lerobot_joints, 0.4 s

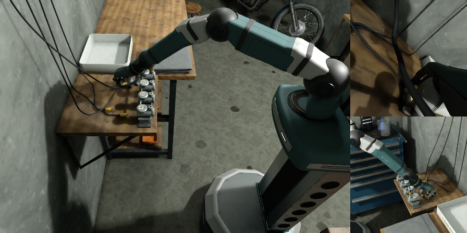R joints 25 71 64 1 -10, 739 -309 -3, 7 -14 -99, 95 -30 11, 3, tips 18 34 106, 18 59 107, 6 45 63. Torso joints 700. Base. Camera 492 563 771, -1 -67 -74, -100 -4 4
{"j1.pos": 25.2, "j2.pos": 71.4, "j3.pos": 63.6, "j4.pos": 1.3, "j5.pos": -9.7, "grip.pos": 3, "thumb_x.pos": 18.1, "thumb_y.pos": 33.8, "thumb_z.pos": 105.6, "index_x.pos": 18.3, "index_y.pos": 58.8, "index_z.pos": 107.3, "middle_x.pos": 6.4, "middle_y.pos": 45.0, "middle_z.pos": 63.1, "t1.pos": 700.0, "forward.pos": 0.0, "left.pos": 0.0, "turn_left.pos": 0.0}

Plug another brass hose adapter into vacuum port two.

{"j1.pos": 25.3, "j2.pos": 69.8, "j3.pos": 65.3, "j4.pos": 0.6, "j5.pos": -8.5, "grip.pos": 0, "thumb_x.pos": 19.0, "thumb_y.pos": 42.4, "thumb_z.pos": 101.5, "index_x.pos": 20.3, "index_y.pos": 48.3, "index_z.pos": 102.3, "middle_x.pos": 6.4, "middle_y.pos": 44.6, "middle_z.pos": 64.6, "t1.pos": 700.0, "forward.pos": 0.0, "left.pos": 0.0, "turn_left.pos": 0.0}
